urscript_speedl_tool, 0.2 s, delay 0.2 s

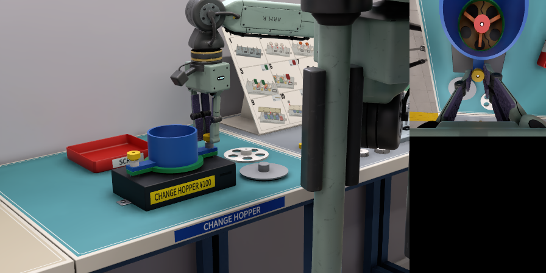R -4 375 1333, 0 100 0, -64 0 77, 23. Base. Camera 479, -1 28 96, 100 3 0

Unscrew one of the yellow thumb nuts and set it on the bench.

speedl(in_tool([0.000, 0.003, 0.000, 0.01, 0.01, -2.23]), a=5)
rq_move(255)
set_base([0.000, 0.000, 0.00])
